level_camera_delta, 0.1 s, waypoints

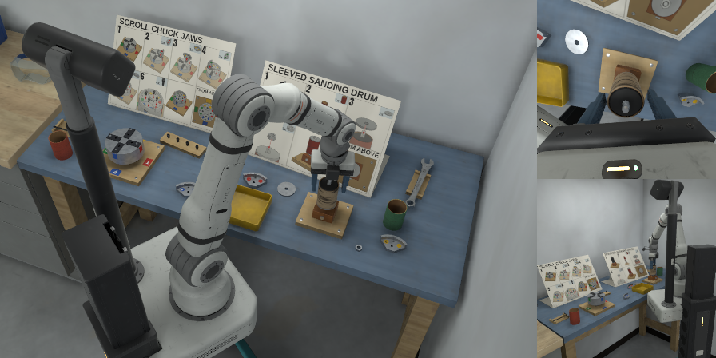R 182 1209 1041, 0 100 0, 100 0 -5, 70. Base. Camera 2203, 1 75 66, 100 -1 0

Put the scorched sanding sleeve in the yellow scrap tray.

R500516500500501500500 B500500500
